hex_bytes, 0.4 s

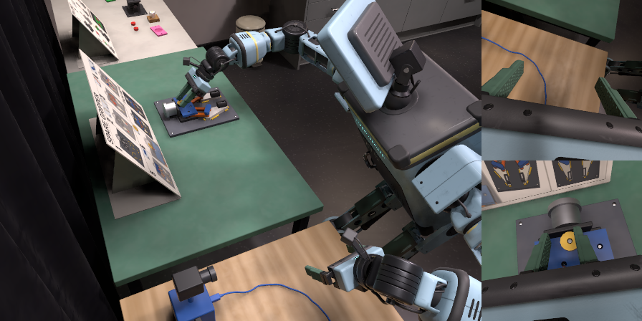R -212 861 1197, -66 70 -28, -41 -3 91, 36. L 220 777 470, -34 71 62, 87 0 48, 110. Base. Camera 938, 1 70 71, 100 -1 0

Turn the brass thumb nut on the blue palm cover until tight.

7BE7B87C07FB7FF7E6AC9800800800800800800000800800800
